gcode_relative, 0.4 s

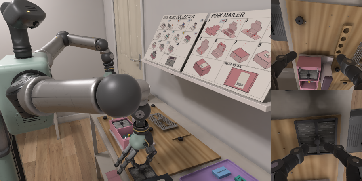R 420 -284 63, 1 1 -100, -100 1 -1, 25, tips 0 -23 145, 23 103 129, 0 20 147, -23 101 131. L 471 258 172, 0 -24 -97, 100 -1 0, 74, tips 0 47 145, 23 -100 132, 0 -45 146, -23 -101 131. Base. Camera 145 -936 614, 35 88 -32, 92 -39 -4

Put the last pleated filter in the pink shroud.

T1 G91 G1 X-1.2 Y2.3 Z-22.3 A0.0 B0.0 C0.0 S26.3
T1 M100 (ring) 0.0 0.7 -1.4
T2 G91 G1 X0.0 Y0.0 Z0.0 A0.0 B0.0 C0.0 S74.7
